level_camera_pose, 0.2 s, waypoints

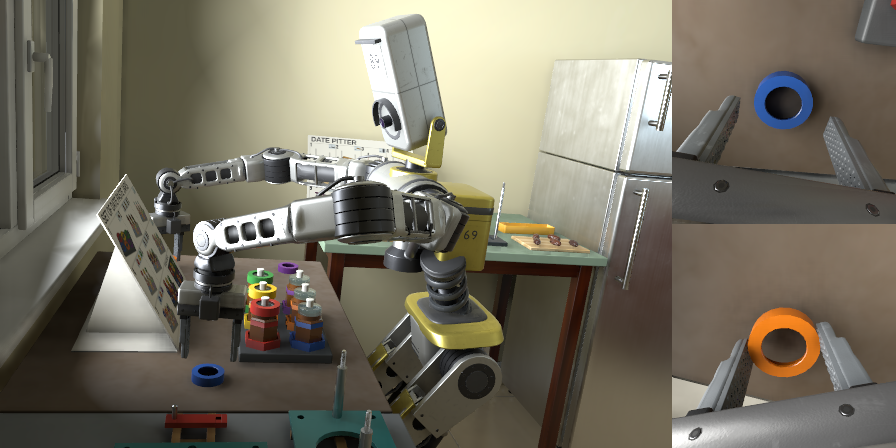R -403 513 1594, 0 100 0, 72 0 69, 56. L -173 490 1013, 0 100 0, 100 0 5, 74. Base. Camera 544, 2 23 97, 99 -10 0
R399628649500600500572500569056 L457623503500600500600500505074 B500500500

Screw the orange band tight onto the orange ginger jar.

R404617649500600500562500578044 L457622503 B501499500
